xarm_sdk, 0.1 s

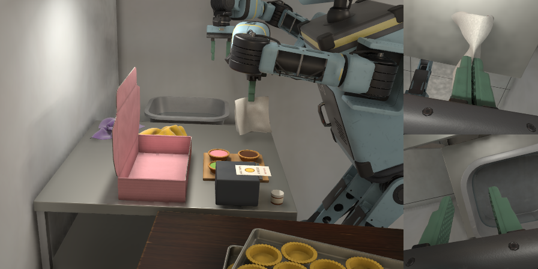R 443 -337 244, 1 13 -99, 100 -2 0, 44. L 338 -83 157, 0 1 -100, -2 -100 -1, 2. Base. Camera 501 1438 580, 0 -94 -35, -100 -1 3
right.set_servo_cartesian([442.6, -336.8, 244.4, 179.9, -7.5, 88.8])
right.set_gripper_position(339)
left.set_servo_cartesian([338.2, -82.8, 157.4, -179.4, -0.2, -1.3])
left.set_gripper_position(15)
base.move(0.0, 0.0, 0.0)

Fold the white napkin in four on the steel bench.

right.set_servo_cartesian([443.0, -336.5, 244.2, 179.9, -7.5, 88.8])
left.set_servo_cartesian([334.1, -82.8, 158.4, -179.4, 0.0, -1.3])
left.set_gripper_position(0)
base.move(-0.2, 0.1, 0.0)
